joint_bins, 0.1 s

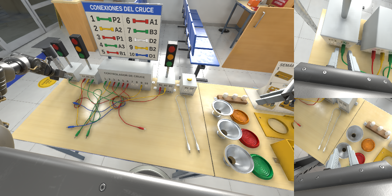R joints 143 71 -124 127 -68 18 -75, 442 -374 296, 30 30 -91, 71 -71 0, 26. L joints 88 57 -121 43 -28 24 -85, 652 694 78, 56 -1 -83, -1 -100 0, 25. Torso joints 728. Base. Camera 127 12 617, 62 10 -78, 16 -99 0

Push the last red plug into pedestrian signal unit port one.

128 128 128 128 128 128 128 60 141 142 127 154 120 118 121 57 128 128 128 128
